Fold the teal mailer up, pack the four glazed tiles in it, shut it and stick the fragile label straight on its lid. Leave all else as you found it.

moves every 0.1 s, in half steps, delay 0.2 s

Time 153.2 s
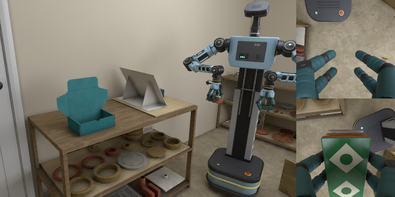C516 R630618650500600500581500559048t519468630i519532631m481533631r481468631e592562717 L701618604499600500584500446033t518525631i519475631m481476631r481524631e776560595

B510526500
Rt499526492i501458482m501458482r501541482 B507517500
Ri501458482m501458482r501541482
Ri501458482m501458482r501541482
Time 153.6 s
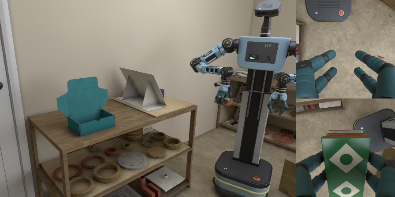C516 R639618637500600500581500559048t519468630i519532631m481533631r481468631e602562704 L710618591499600500584501446033t518525631i519475631m481476631r481524631e786560581

Ri501458482m501458482r501541483
hold
hold
hold
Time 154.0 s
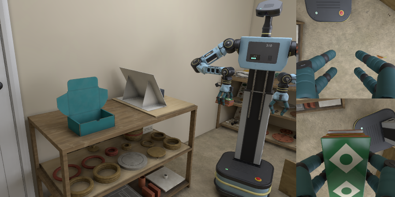C516 R640618635500600500581500559048t518468630i519532631m481533631r481469631e603562702 L711618589500600500584500446033t518525631i519475631m481476631r481524631e787560580

R502496499500520500500
R502496500500542500500
R502496500500566500500
R504496499500582500500
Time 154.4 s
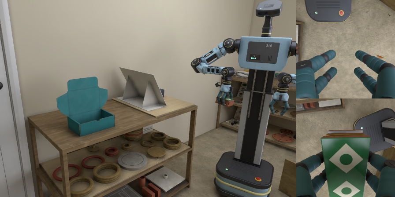C516 R641618635500600500582500557048t518468630i519532631m481533631r481468631e603562702 L711618589499600500584500446033t518525631i519475631m481476631r481524631e787560580

R504498499500592500500
R505498497500592500500
R504498499500582500500
R504496499500564500500
